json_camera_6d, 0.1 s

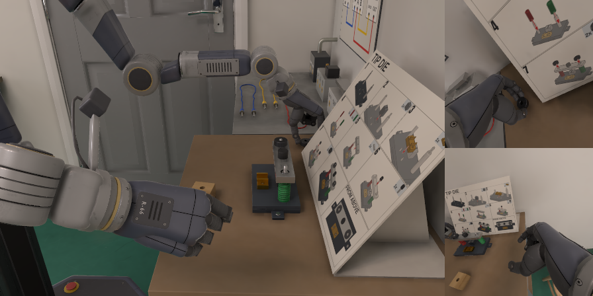R -29 89 528, 26 27 93, 95 12 -30, 31, tips 15 15 125, 15 79 125, 6 44 74, -10 40 66, -21 39 60. L 222 -24 1022, 3 89 45, -100 5 -2, 24, tips 15 -26 124, 24 -65 126, 6 -65 125, -10 -40 62, -21 -40 56. Base. Camera 468, -3 -89 -45
{"right": {"position": [-0.029, 0.089, 0.528], "rotation": [0.188, -0.956, 0.226, 0.948, 0.116, -0.297], "gripper": 0.031, "thumb": [0.015, 0.015, 0.125], "index": [0.015, 0.079, 0.125], "middle": [0.006, 0.044, 0.074], "ring": [-0.010, 0.040, 0.066], "little": [-0.021, 0.039, 0.060]}, "left": {"position": [0.222, -0.024, 1.022], "rotation": [0.038, 0.452, -0.891, -0.999, 0.046, -0.019], "gripper": 0.024, "thumb": [0.015, -0.026, 0.124], "index": [0.024, -0.065, 0.126], "middle": [0.006, -0.065, 0.125], "ring": [-0.010, -0.040, 0.062], "little": [-0.021, -0.040, 0.056]}, "base": [0.000, 0.000, 0.000]}

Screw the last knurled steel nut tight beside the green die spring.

{"right": {"position": [-0.029, 0.089, 0.528], "rotation": [0.188, -0.956, 0.225, 0.948, 0.116, -0.297], "gripper": 0.031, "thumb": [0.015, 0.015, 0.125], "index": [0.015, 0.079, 0.126], "middle": [0.006, 0.044, 0.074], "ring": [-0.010, 0.040, 0.066], "little": [-0.021, 0.039, 0.060]}, "left": {"position": [0.221, -0.050, 1.006], "rotation": [0.055, 0.452, -0.890, -0.998, 0.053, -0.035], "gripper": 0.009, "thumb": [0.016, -0.036, 0.122], "index": [0.023, -0.059, 0.124], "middle": [0.006, -0.061, 0.123], "ring": [-0.010, -0.040, 0.059], "little": [-0.021, -0.040, 0.054]}, "base": [0.000, 0.000, 0.000]}
